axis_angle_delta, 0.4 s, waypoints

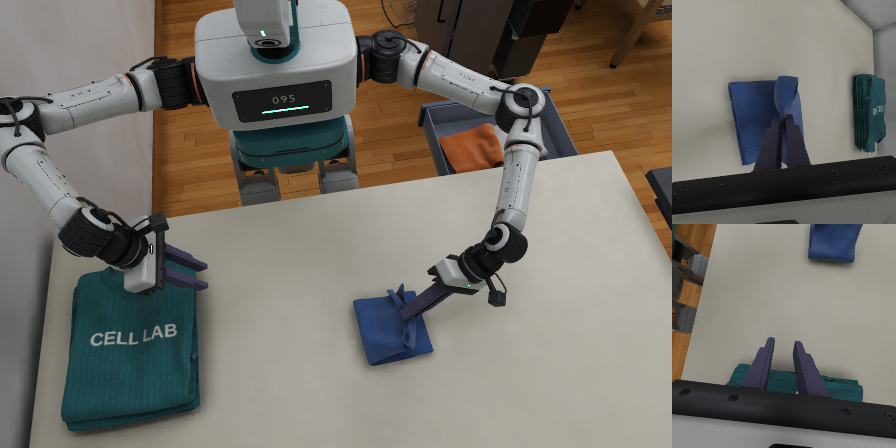R 463 -216 991, 0 42 -91, 100 1 0, 30. L 574 200 881, 21 -67 -71, 5 -72 69, 8. Base. Camera 842 17 1871, -46 5 -89, 15 99 -2

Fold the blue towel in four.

right position: 0.0 0.0 0.0
left position: -0.1 1.9 -2.9; rotation: -1.00 -0.09 0.04 11.4; gripper: 0.6
base: 0.0 0.0 0.0
